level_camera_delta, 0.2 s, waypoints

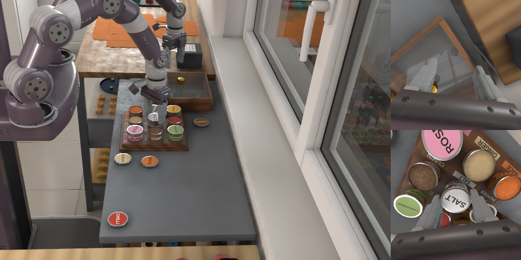R -89 824 1324, -1 100 0, -77 -1 64, 54. L -40 782 1684, 0 100 0, 64 0 77, 70. Base. Camera 893, 3 55 83, 100 -6 0

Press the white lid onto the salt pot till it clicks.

R500512500500500500490 L500499500 B500500500
